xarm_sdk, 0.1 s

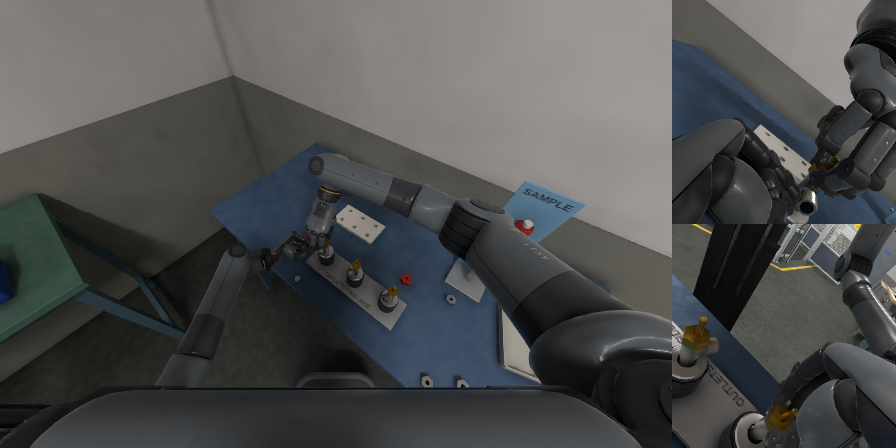R 509 34 122, 0 -1 -100, -88 48 -1, 18, tips 17 30 123, 25 65 124, 6 63 124, -13 40 64. L 502 70 85, -13 -96 -25, -99 13 0, 0, tips 23 -44 81, 24 -47 123, 6 -44 75, -13 -40 67. Base. Head 0 52. Camera 126 2 695, 62 0 -79, 0 -100 0
right.set_servo_cartesian([509.0, 34.1, 122.4, -179.6, -0.5, -118.6])
right.set_gripper_position(156)
right.move_thumb(16.8, 29.9, 122.7)
right.move_index(25.1, 64.7, 124.1)
right.move_middle(5.6, 63.3, 124.0)
right.move_ring(-13.2, 40.1, 63.6)
left.set_servo_cartesian([501.8, 69.6, 84.7, -179.7, -75.3, -97.9])
left.set_gripper_position(0)
left.move_thumb(23.5, -44.4, 80.6)
left.move_index(23.5, -47.4, 123.4)
left.move_middle(5.6, -44.0, 75.2)
left.move_ring(-13.1, -40.1, 66.7)
base.move(0.0, 0.0, 0.0)
head.move(0.0, 51.9)

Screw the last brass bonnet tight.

right.set_servo_cartesian([507.8, 32.4, 122.2, -180.0, -0.1, -144.4])
right.set_gripper_position(22)
right.move_thumb(18.8, 47.8, 117.3)
right.move_index(24.2, 54.9, 121.4)
right.move_middle(5.6, 53.7, 120.7)
right.move_ring(-13.1, 40.1, 61.6)
left.set_servo_cartesian([501.5, 68.0, 84.9, -179.7, -75.2, -97.9])
left.move_thumb(23.3, -43.8, 79.9)
left.move_index(23.5, -50.1, 124.3)
left.move_middle(5.6, -43.6, 75.5)
left.move_ring(-13.0, -40.2, 66.6)
